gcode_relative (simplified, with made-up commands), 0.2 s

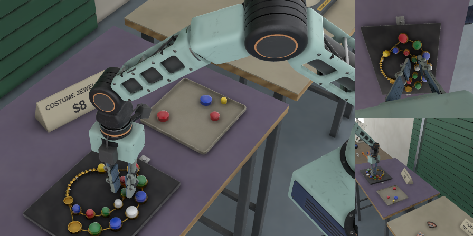R 327 431 49, 0 0 -100, -82 -57 0, 25. Base. Camera -402 746 1041, 60 -38 -71, -53 -85 0

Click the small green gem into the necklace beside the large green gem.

G91 G1 X0.0 Y-0.2 Z2.1 A0.0 B0.0 C0.0 S29.3
